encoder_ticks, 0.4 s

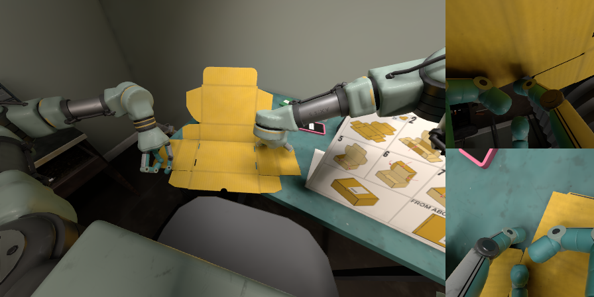R joints 111 7 -124 108 -142 90 83, 561 -56 15, 60 -22 -77, -79 -3 -61, 9, tips 0 0 147, 16 9 108, -16 9 108. L joints 88 73 -91 121 -97 105 -48, 308 293 9, -33 -34 -88, 49 -86 15, 10, tips 0 0 147, 16 -9 108, -17 -9 108. Torso joints 249. Base. Head 17 49. Camera 100 26 442, 63 19 -76, 30 -96 0
3311,2132,641,3282,430,3076,2994,9,0,0,147,16,9,108,-16,9,108,3051,2880,1016,3428,948,3240,1496,10,0,0,147,16,-9,108,-17,-9,108,249,0,0,2048,2243,2603

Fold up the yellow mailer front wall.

3314,2126,642,3329,415,3103,3029,9,0,0,147,16,9,108,-16,9,108,3051,2864,1012,3386,942,3249,1466,10,0,0,147,16,-9,108,-17,-9,108,249,0,0,2048,2244,2603
